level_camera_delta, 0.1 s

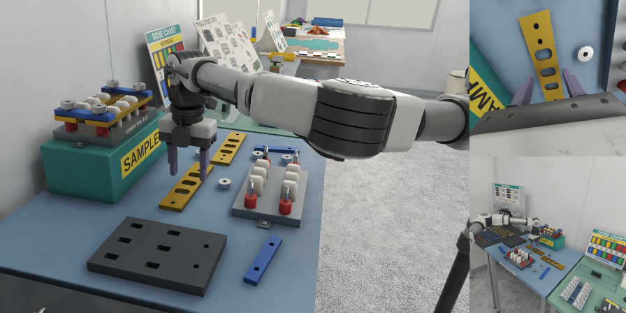R -84 391 724, 0 100 0, 96 0 -27, 57. Base. Camera 429, 2 44 90, 100 -4 0

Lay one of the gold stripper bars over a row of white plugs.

R500507500 B500500500
